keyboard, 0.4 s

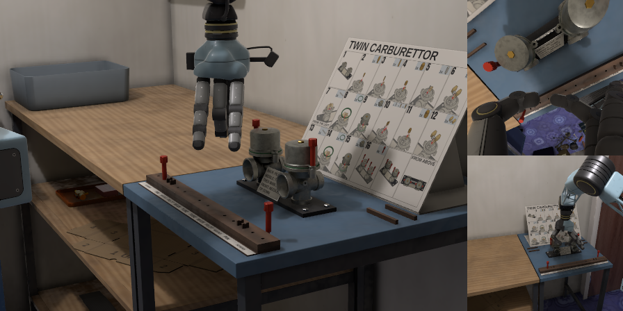R -26 307 1412, 0 100 0, -10 0 -100, 17, tips 0 -21 158, 30 119 162, 0 19 160, -30 124 158. Base. Camera 1232, -1 24 97, 100 3 0

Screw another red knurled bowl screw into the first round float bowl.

> a77 f18 w49 q14 index 0 1 1 ring 0 -1 1
